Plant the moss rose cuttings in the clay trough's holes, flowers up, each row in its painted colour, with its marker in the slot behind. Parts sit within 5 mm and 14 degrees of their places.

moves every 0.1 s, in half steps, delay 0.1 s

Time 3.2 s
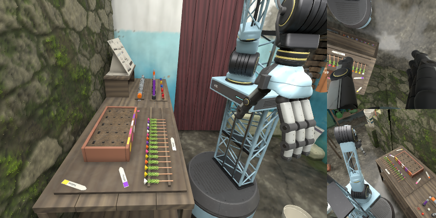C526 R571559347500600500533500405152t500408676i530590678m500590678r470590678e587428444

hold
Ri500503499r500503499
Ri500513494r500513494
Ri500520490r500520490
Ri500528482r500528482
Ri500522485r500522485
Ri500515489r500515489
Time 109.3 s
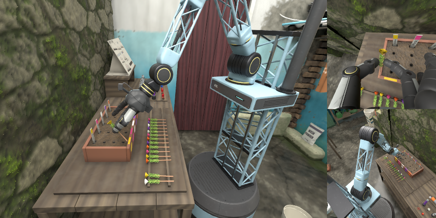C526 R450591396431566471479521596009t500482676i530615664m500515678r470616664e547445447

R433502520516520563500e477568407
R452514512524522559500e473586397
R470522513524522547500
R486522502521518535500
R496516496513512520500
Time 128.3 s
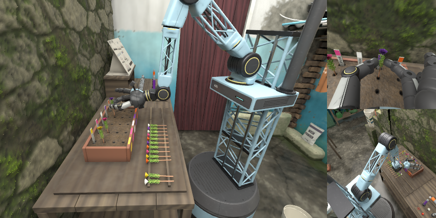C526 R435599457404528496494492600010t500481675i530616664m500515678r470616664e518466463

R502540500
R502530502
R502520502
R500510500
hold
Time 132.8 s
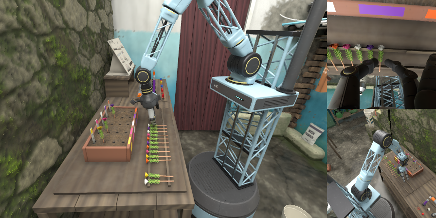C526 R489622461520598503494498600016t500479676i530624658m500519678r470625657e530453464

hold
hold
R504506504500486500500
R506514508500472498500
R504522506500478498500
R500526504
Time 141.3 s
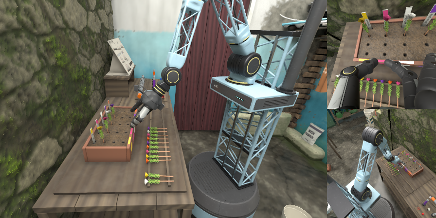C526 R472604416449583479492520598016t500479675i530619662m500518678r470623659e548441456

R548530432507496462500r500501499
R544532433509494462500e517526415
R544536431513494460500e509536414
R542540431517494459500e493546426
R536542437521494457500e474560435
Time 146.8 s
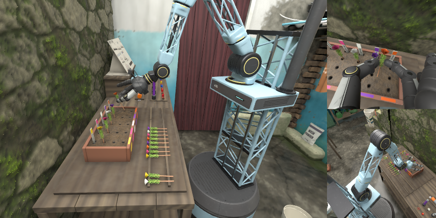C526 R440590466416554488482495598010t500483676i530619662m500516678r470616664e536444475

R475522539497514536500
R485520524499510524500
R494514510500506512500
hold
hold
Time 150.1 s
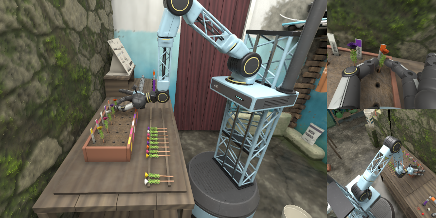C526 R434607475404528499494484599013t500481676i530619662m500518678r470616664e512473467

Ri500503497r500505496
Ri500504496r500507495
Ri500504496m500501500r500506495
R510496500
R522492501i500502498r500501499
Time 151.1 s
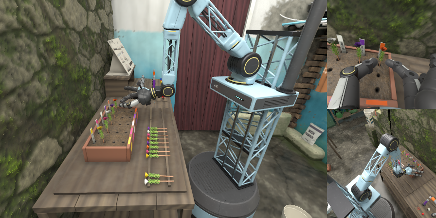C526 R444602475408538497492488599020t500477676i530624657m500521678r470622660e521461467

R561502478490504448500i500497503r500501499e581418527
R569512470492502444500t500501500i500500501m500499500r500503497e571432522
R575522461494502442500t500501500i500498502m500498500r500502498e560448514
R580530457498502442500i500496504r500501499e546464506
R580536455500502440500i500501499m500500501r500505496e530480497
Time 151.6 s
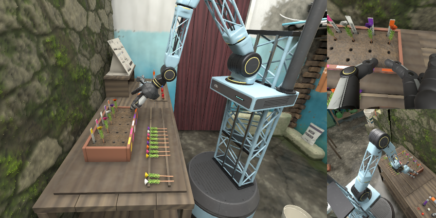C526 R463605467438578495493501600016t500479675i530623658m500518678r470620661e542441471

R580540455502500438500
R576544455504498438500m500501500r500505496
R570546454506498438500i500504496r500504496
R555542462508496436500r500502498
R541538469510496438500
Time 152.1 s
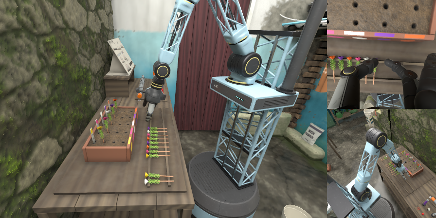C526 R482616457481598497494502600016t500479675i530622660m500518678r470623658e542442467

R523528481508496448500e440552488
R510520488505496462500e450546496
R502510496503496478500e470528501
hold
hold
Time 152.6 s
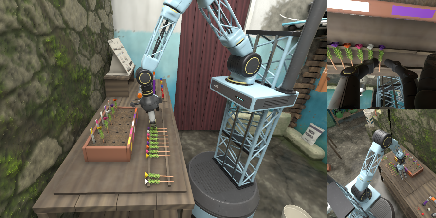C526 R490622452520598504491498600016t500479675i530622660m500518678r470624657e530453464

hold
hold
hold
R502508504500488500500
R502516508500476500500
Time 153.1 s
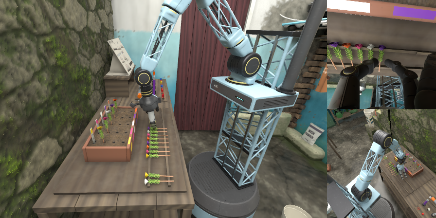C526 R489622452520598504490498599016t500479675i530622660m500518678r470624657e529454464

R502524508500480500500
R500526504
R500522500
R500516500
R500508500
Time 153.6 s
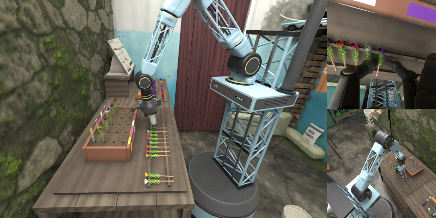C526 R490628454520598506479498598016t500479675i530622660m500519678r470624657e526457463

hold
R500500500
Rt500502500i500503497m500497500
Rt500504500m500496500
Rm500496500
Rt500501500m500500501
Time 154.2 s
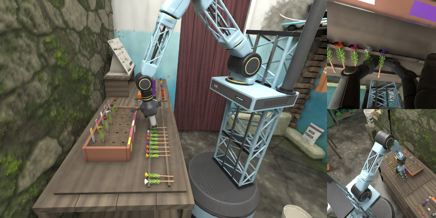C526 R490629454520598506479498598012t500481676i530621660m500516678r470624657e526458463

Ri500502498m500498499r500498502
Ri500501499r500495504
Rt500501500i500500499m500496499r500495505
Rt500502500i500500499m500497499
Ri500501499r500496503
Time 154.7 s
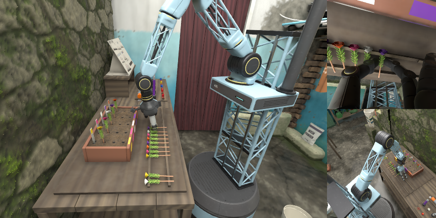C526 R490629454520598506479498598011t500481676i530617664m500515678r470620661e526457463

Rr500498502
Rr500498501
R500492500500500502500r500498501
R500478500498500504500r500501499
R496456502495500516500
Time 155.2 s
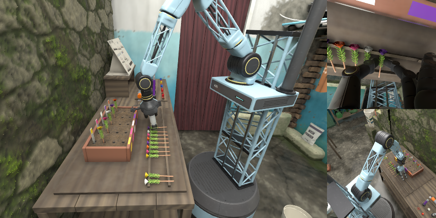C526 R490628454519598506479498598010t500481676i530616664m500515678r470613666e526457463

R488434504491500532500
R478420503488500544500
R458412507484502553500
R438412508484502561500
R422418509484502565500
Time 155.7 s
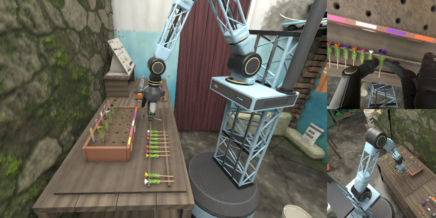C526 R480606455478597494480501598010t500482676i530616664m500515678r470617664e548437472

R414430507486504564500
R410446507488504562500
R414458507490506560500e480512493
R424472505492508558500e461528475
R434486504494508556500e443544462
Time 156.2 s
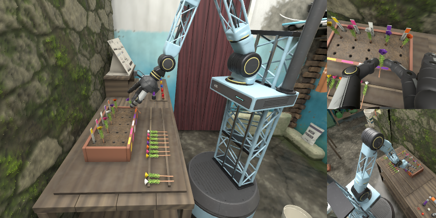C526 R457591456431571488483501599010t500482676i530616664m500515678r470617664e549436474

R444498504498508554500
R456510502500510550500
R468518501502510546500
R480520499505510540500
R490520500503508532500
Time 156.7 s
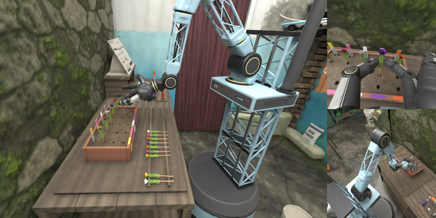C526 R446592457407537494492495600010t500482676i530616664m500515678r470617664e531453461

R498516500501504520500
hold
hold
hold
hold
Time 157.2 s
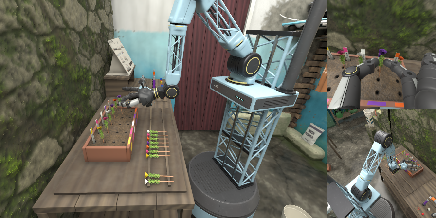C526 R445593457404528496494494600010t500482676i530616664m500515678r470617664e526459458

hold
R500502500
hold
hold
hold
R500508500
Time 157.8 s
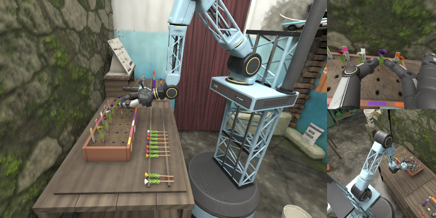C526 R445594457404528496494494600010t500482676i530616664m500515678r470617664e526459458

R500520500500500498500
R500532500
R502538500
R502542502
R502538502
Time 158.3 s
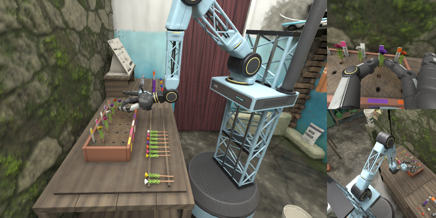C526 R445602457404529496494494600010t500482676i530616664m500515678r470617664e520466456

R502530500e482530485
R502520500
hold
R500502502
R500500500
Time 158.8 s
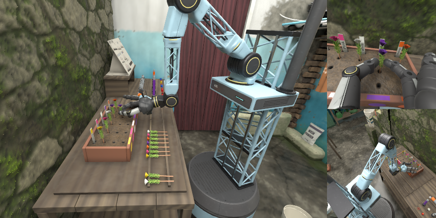C526 R446606457404529496494494600010t500482676i530616664m500515678r470617664e518471454

hold
hold
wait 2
R500498502
hold
hold
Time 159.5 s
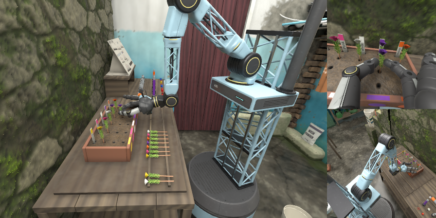C526 R446606458404529496494494600010t500482676i530616664m500515678r470617664e518471455

hold
Ri500502498m500499500r500502498
Rt500501500i500501499r500501499
Rt500499500i500501500m500501500r500501500
hold
Rt500498500m500501500
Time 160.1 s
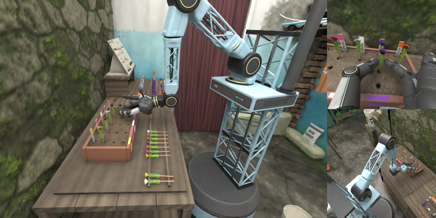C526 R446606458404529496494494600011t500481676i530615665m500516678r470615665e518471455

Ri500501500m500501500r500501500
Rt500497500i500498502m500503500r500501500
Rt500497500i500502499m500504500r500502498
Ri500505496r500504496
Rr500506495
